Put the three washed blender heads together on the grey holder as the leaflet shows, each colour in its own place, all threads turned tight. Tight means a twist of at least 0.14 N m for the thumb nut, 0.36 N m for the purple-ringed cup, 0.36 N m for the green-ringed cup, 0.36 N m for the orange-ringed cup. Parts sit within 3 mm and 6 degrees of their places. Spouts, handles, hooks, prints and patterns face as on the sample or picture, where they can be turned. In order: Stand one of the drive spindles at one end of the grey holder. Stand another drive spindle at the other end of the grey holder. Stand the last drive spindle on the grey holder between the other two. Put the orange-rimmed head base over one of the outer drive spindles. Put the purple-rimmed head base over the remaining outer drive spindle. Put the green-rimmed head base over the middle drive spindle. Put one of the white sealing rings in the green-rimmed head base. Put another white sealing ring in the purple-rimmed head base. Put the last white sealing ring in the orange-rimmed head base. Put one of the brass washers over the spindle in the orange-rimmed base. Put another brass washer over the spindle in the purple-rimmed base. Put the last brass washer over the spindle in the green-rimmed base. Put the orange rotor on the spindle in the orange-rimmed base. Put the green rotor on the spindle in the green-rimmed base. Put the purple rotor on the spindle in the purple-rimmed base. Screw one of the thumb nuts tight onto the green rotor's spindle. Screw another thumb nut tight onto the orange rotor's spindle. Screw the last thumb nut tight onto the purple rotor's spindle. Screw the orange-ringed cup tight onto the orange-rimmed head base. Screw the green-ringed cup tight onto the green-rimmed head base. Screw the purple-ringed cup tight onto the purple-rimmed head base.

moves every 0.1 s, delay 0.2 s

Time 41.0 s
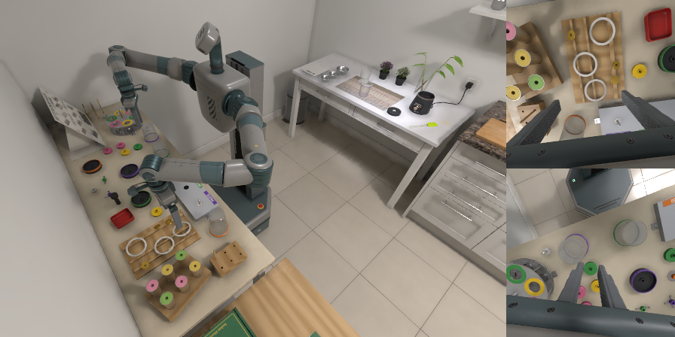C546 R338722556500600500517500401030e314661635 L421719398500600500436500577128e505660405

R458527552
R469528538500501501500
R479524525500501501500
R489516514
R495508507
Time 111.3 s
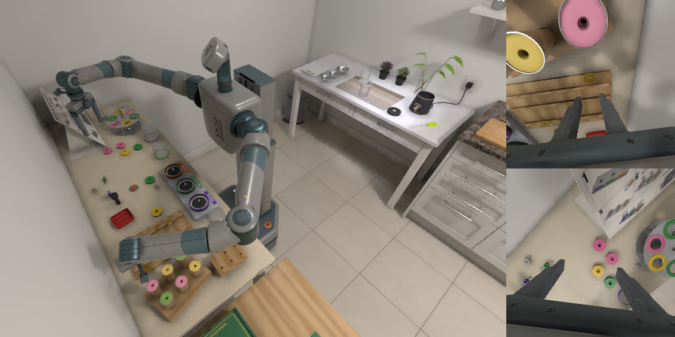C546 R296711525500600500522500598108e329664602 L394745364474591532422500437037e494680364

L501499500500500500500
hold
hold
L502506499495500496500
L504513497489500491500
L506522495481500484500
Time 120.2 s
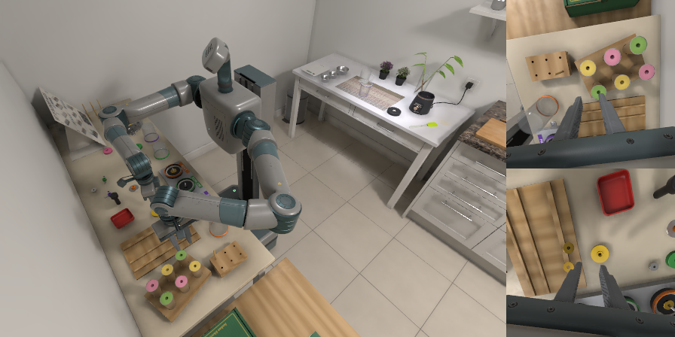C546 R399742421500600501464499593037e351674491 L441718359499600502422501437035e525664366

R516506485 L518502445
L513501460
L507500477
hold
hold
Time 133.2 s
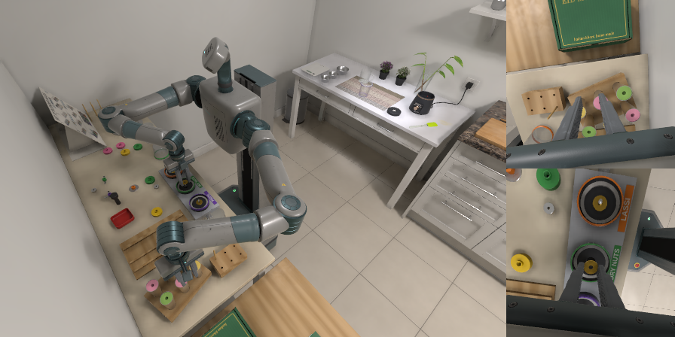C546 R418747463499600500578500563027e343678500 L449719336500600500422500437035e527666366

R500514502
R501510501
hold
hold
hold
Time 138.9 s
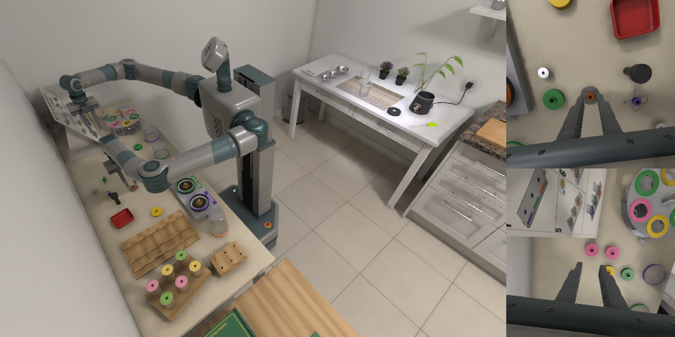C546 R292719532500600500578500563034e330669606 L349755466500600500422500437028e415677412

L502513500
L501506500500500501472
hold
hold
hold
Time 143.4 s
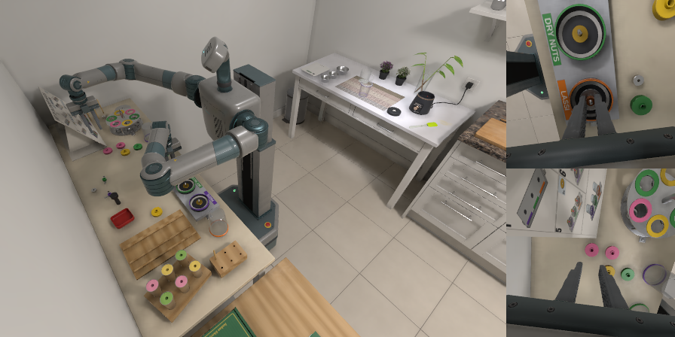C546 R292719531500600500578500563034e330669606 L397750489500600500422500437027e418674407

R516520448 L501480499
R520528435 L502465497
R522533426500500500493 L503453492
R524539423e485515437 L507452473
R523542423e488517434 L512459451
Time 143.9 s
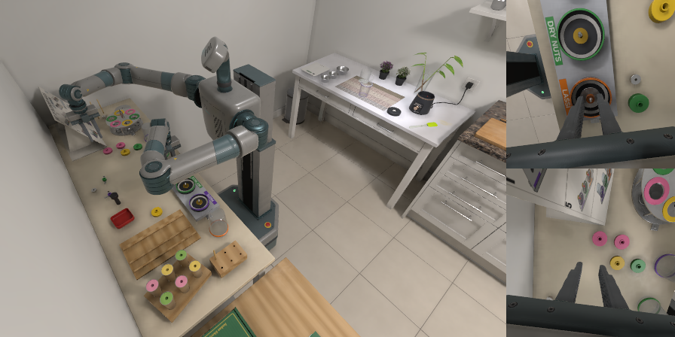C546 R297726514500600500578500563034e325673591 L397743488499600500422500437026e419668406

R522542428e492518439 L516469432
R520539435 L519476422
R516532450 L520479419
R512523465 L520481418e573493449
R507513480 L520482418
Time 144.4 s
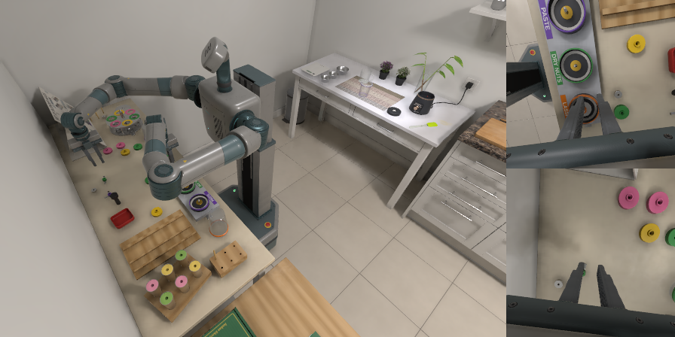C546 R305743485500600501578499563027e322679567 L402729466499600501422500437026e439661386

L519483418
R503501496 L520485417
L520487416
L520490416
L520492416e567507482
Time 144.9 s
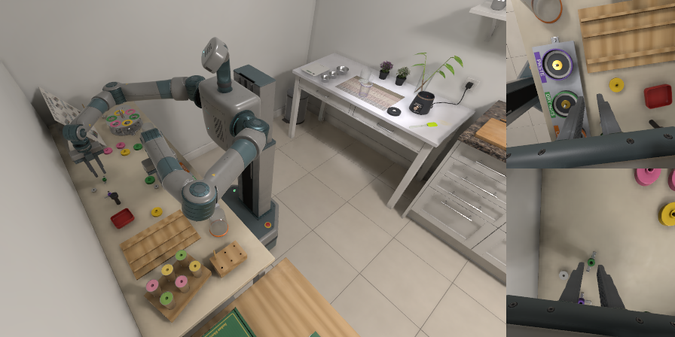C546 R307748478500600500578500563027e322681562 L410722430499600501422500437026e470661370

L520494416e562505487
L520495416
L520495416
L519496417
L518497423
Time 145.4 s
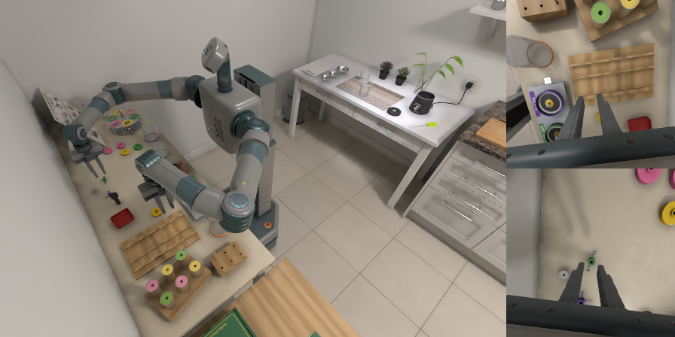C546 R307748478500600500578500563027e322681563 L417720396499600501422500437026e496663364

L516497432
L512498447
L508498463
L505498479
hold
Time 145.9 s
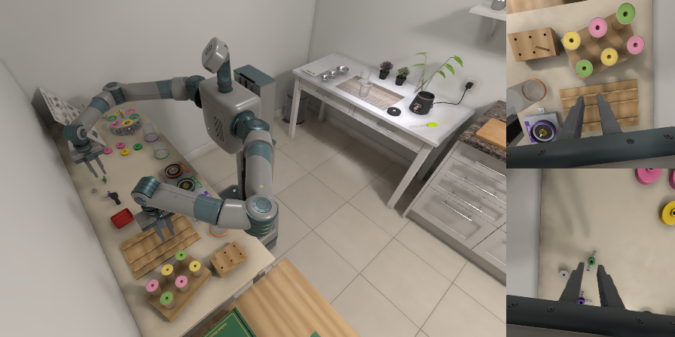C546 R307748478500600500578500563027e322681563 L423719371499600501422500437026e508666364

hold
hold
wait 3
R500499502 L500499502
R500499503 L499499503
hold
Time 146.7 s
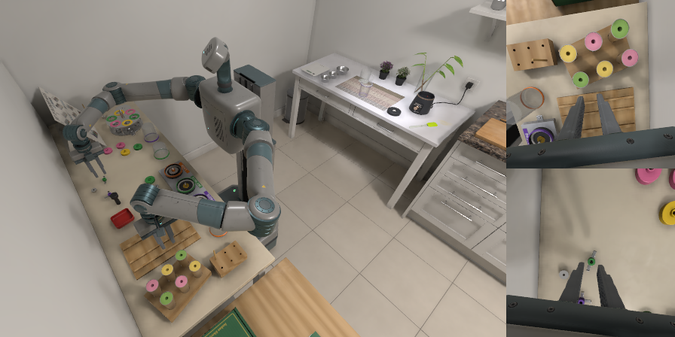C546 R307748478500600500578500563027e322681563 L424719368500600500422500437026e508666364

R500499502
hold
hold
R501506501
R501514501
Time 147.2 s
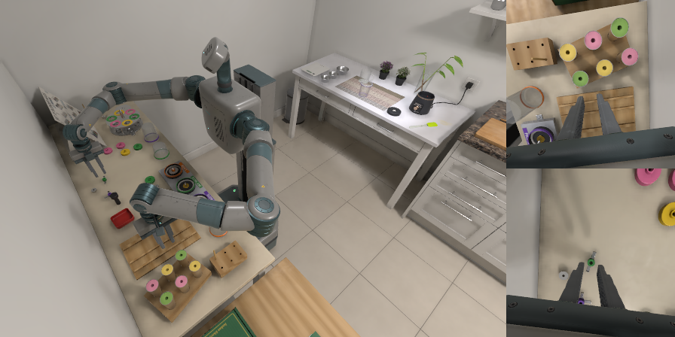C546 R307748479500600500578500563027e322681563 L424719368500600500422500437026e508666364

R501522502
R501525502
R501524502
R501520501
R501513501
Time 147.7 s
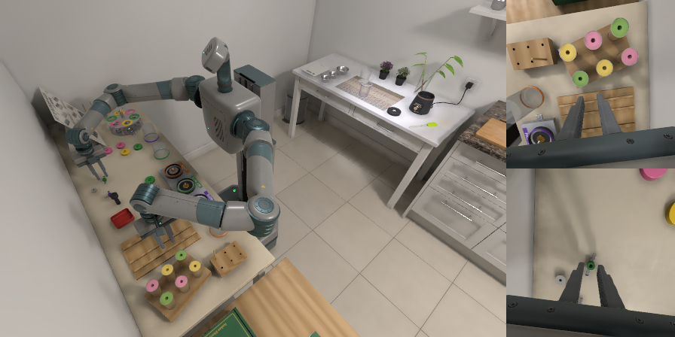C546 R307757479500600500578500563027e322685563 L423719368500600500422500437026e508666364

R501506501500500500472
hold
hold
hold
hold
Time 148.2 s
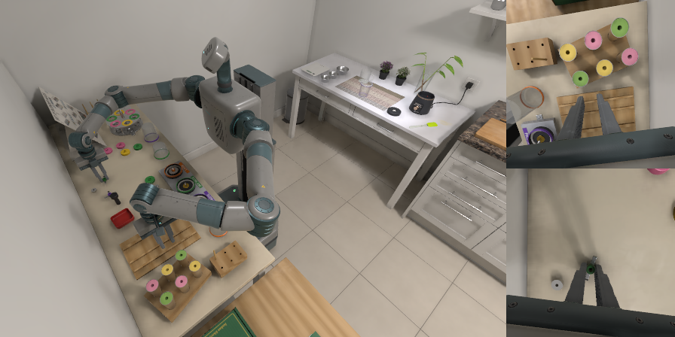C546 R307759479500600500578500563017e322686563 L424719368499600500422500437026e508666364

hold
R501490501
R504481500
R519471498500499501500
R538467495500497500500 L501499501
R560469492500496500500
R575474490500495500500
R584478488500494500500e500491479
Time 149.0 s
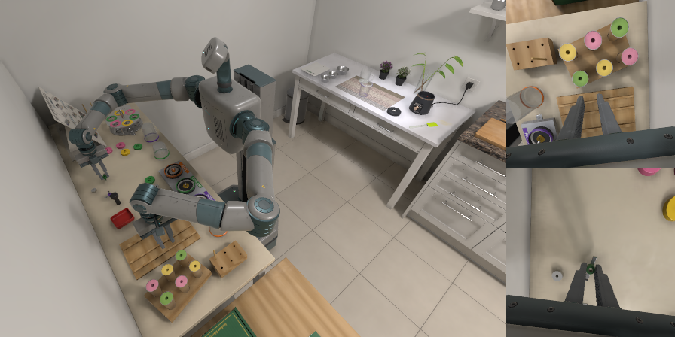C546 R314751478500600500577500564017e322682563 L423719368500600500422500437026e508666364

R588481488500494499500e501493471 Le498498500
R590483488500494499500e502493465
R591484488500494499500e504495457
R591486488500494499500e506495451
R592488488501494499500e509496443
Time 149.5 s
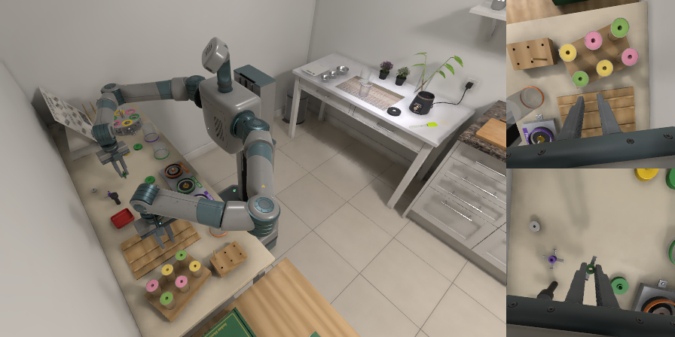C546 R351742473499600499571501571017e322679553 L424719368500600500422500437026e508665364

R592491488501494499500e512496438
R592493488500494499500
R592496488500494499500
R591497489500494499500
R585501490500494499500
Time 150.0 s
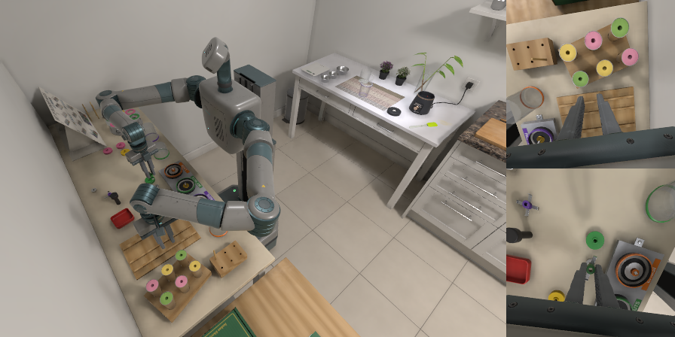C546 R387738467499600500565501576017e328677527 L424719368500600500422500437026e508665364

R575505492500495499500
R557509494500496499500
R540510496
R523508498
hold
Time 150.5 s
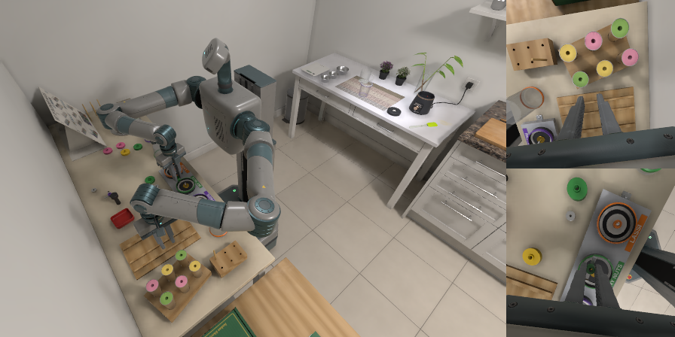C546 R415741464499600500560500580017e341679503 L424719368499600500422500437026e508665364

hold
hold
hold
R500504502
R500508503500499500500
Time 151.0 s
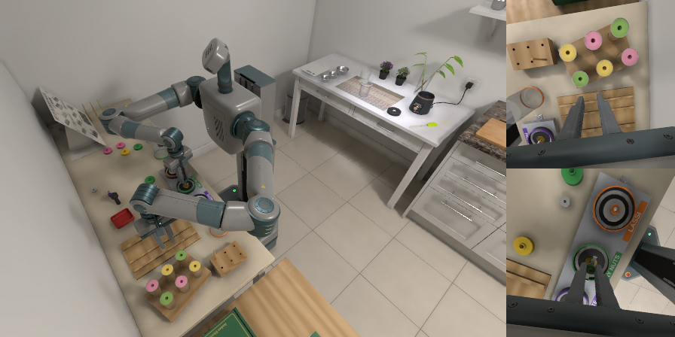C546 R418742463500600500559500580017e342680501 L424719368499600500422500437026e508665364

R500511503
R500511502
R500511502
R500512501
R500513501
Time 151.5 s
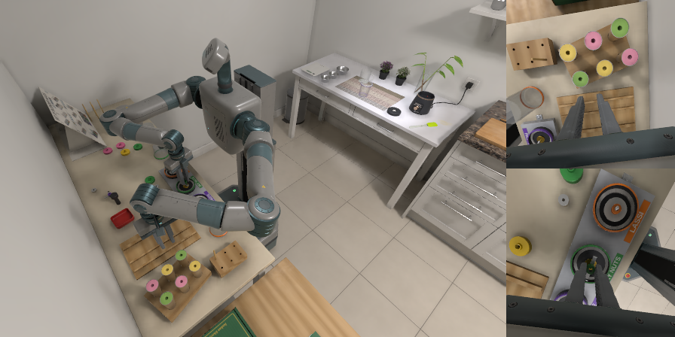C546 R418746464500600500559500581017e342683501 L424719368499600500422500437026e508665364

R500513501
R500509502
hold
hold
hold
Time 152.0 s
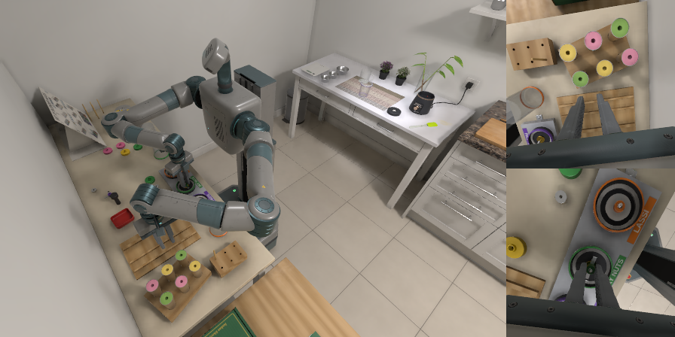C546 R418750464500600500559500581017e342686502 L424719368499600500422500437026e508665364

hold
hold
R500500502
hold
hold
R500500502500500500510
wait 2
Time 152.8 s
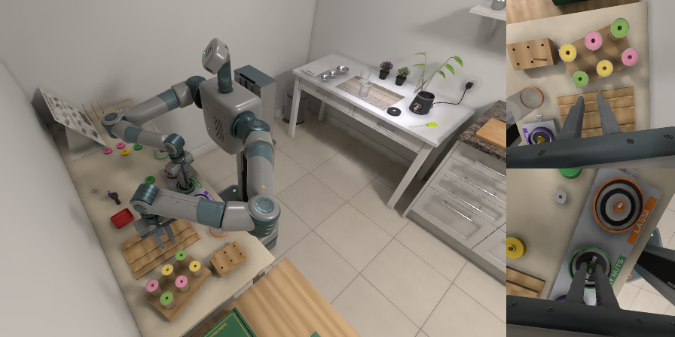C546 R418750464500600500559500581022e342686502 L424719368499600500422500437026e508665364

hold
R500494501
R500485501
R498470501
R494453500499499500500
R478449499500497500500
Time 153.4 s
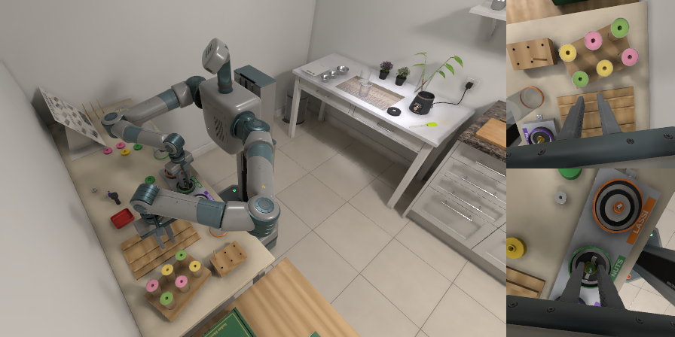C546 R417748464500600500559500581027e342684502 L424719368499600500422500437026e508665364

R453457497500492500500
R430470495500489500500
R416480495500487500500e468489560
R410485494500486500500
R409487494500485500500
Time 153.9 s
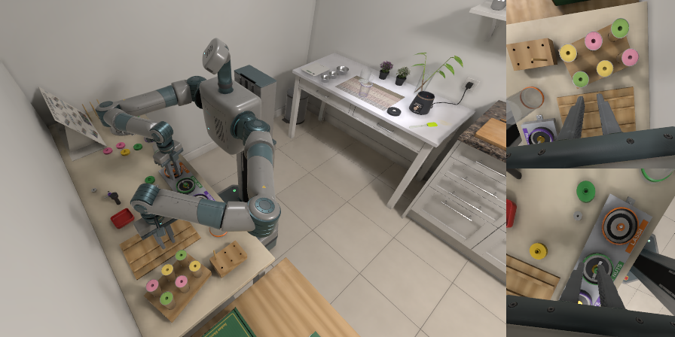C546 R402732462500600500552500586027e333674515 L424719368499600500422500437026e508665364

R409490493500485501500
R408493494500485501500
R408497494499485501500
R407501494499485501500
R408508494499485501500
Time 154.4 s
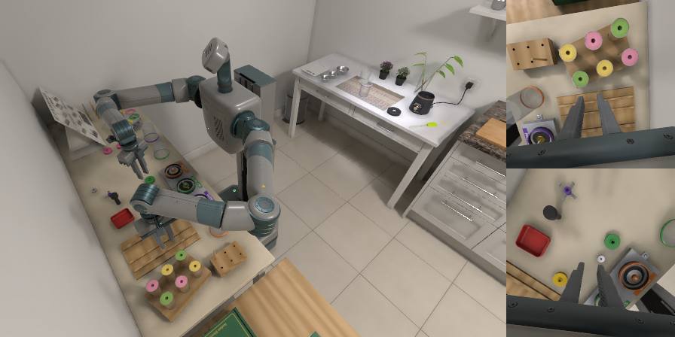C546 R366728458501600500533499594027e326673534 L424719368499600500422500437026e508665364

R410516494500486501500
R422529495500488501500
R441543496500491502500
R462549498499493502500
R479544499
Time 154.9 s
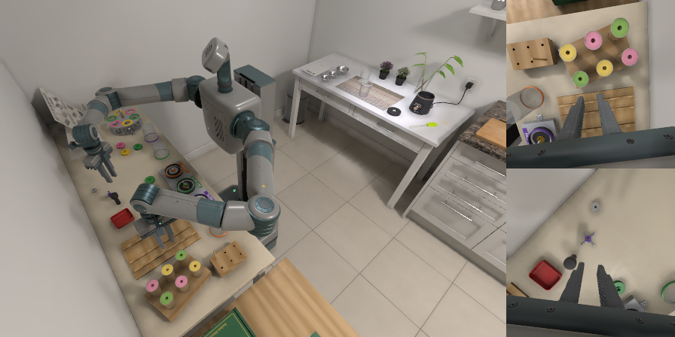C546 R331734455502600500515499599027e324677540 L424719368499600500422500437026e508665364

R490531499
R496517500
hold
hold
hold
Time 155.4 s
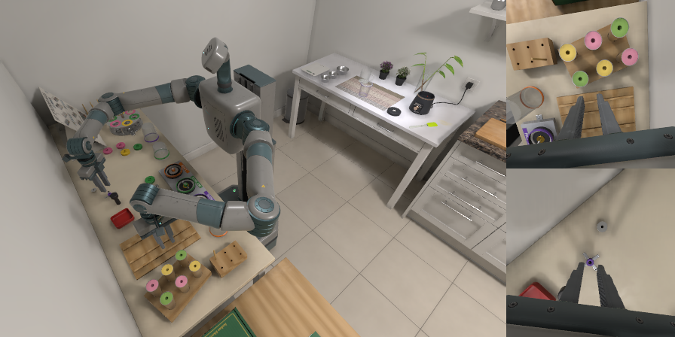C546 R323748455500600500510500599027e325684540 L424719368499600500422500437026e508665364

R501500501
hold
hold
hold
R501499500
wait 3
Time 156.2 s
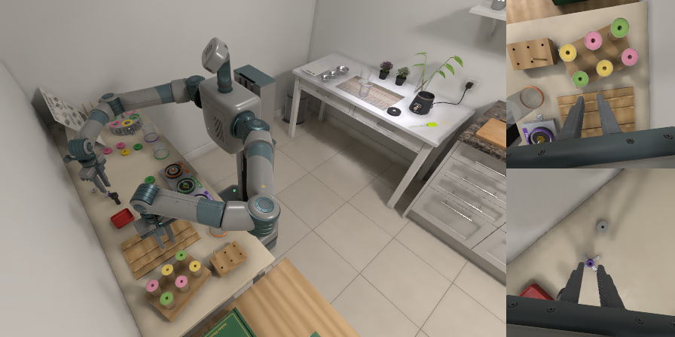C546 R323748455500600500510500599027e325684540 L424719368499600500422500437026e508665364

hold
R501505501
R501513501
R501521502
R501524502
R501523502501499500500
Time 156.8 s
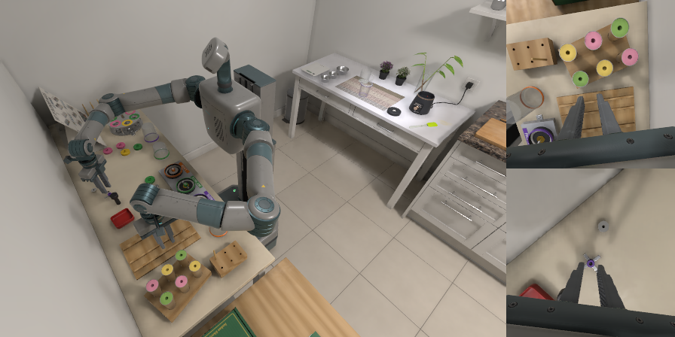C546 R324751454500600500510500599027e325686540 L424719368499600500422500437026e508665364

R501520501
R501513501500500500500
R501507501500500500473
hold
hold
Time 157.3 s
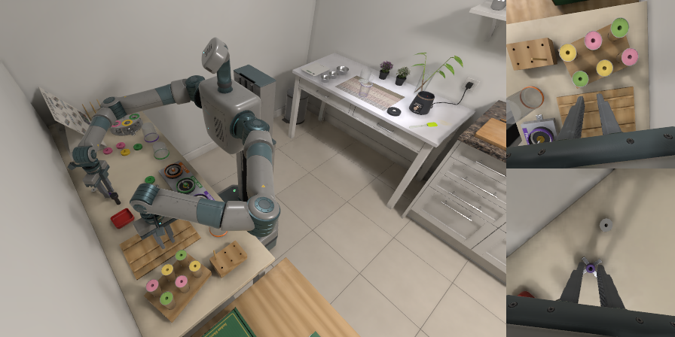C546 R324759454500600500510500600027e326689540 L424719368499600500422500437026e508665364

hold
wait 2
R500490501 L505498495
R501479501 L512497487
R506461500 L522495474
R515448499 L532494462
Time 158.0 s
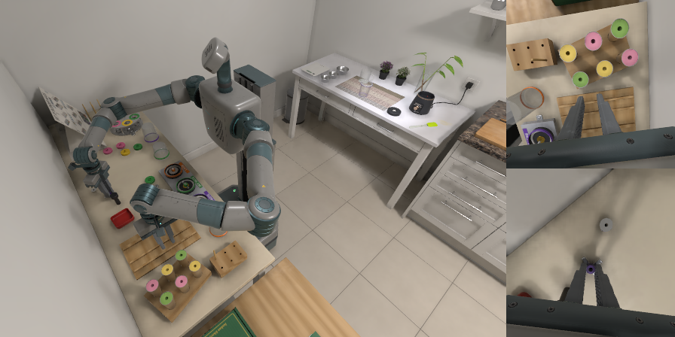C546 R324756454500600500510500600018e325688540 L425719365500600500422500437026e509665364

R533443496e500471490 L541495451
R552447493500499500500e502471485 L547497443
R570461491 L547500443
R581475490 L543503449
R587487489500498499500 L534503460
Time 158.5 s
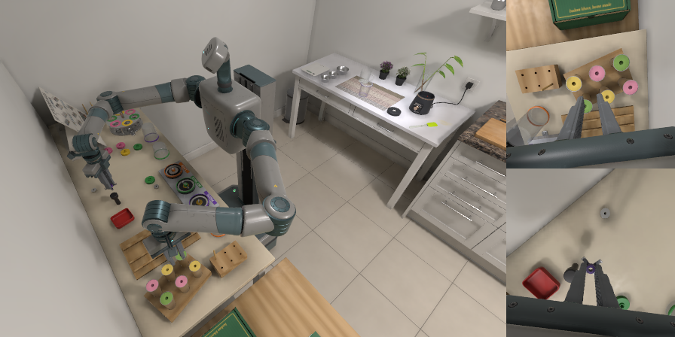C546 R341736452499600500509500600018e325678536 L442718345499600501422500437026e522667365

R588493489 L524503472
R589497489500498499500 L514501484
R590499489
R590502489
R590504489500498499500
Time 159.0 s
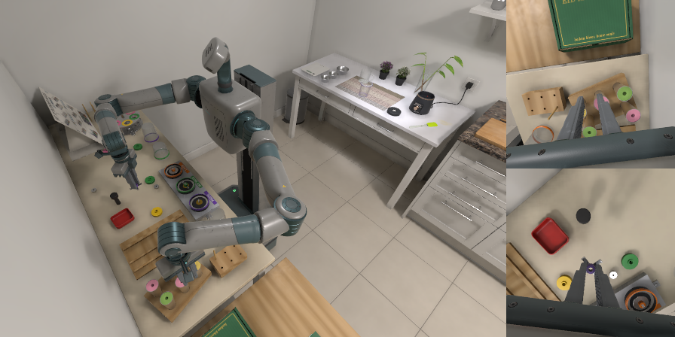C546 R373734447499600500507500600018e331676520 L450719336499600501422500437026e528668366

R590507489
R590508489500498499500
R590509489
R588508489
R582508490500499499500
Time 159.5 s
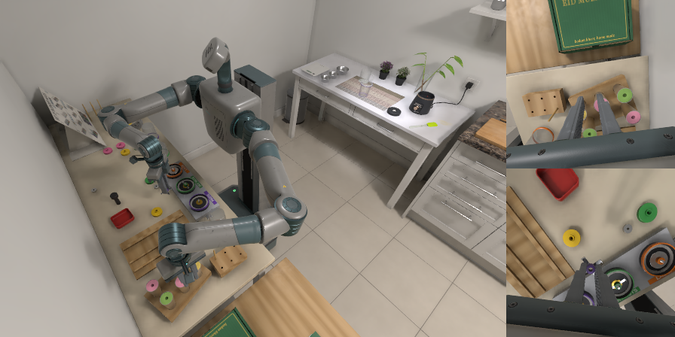C546 R409737442500600501505499600018e345678497 L450719335500600500422500437026e528668366

R573508492
R556509494499499500500
R539509496499499500500
R522506499
R511503500
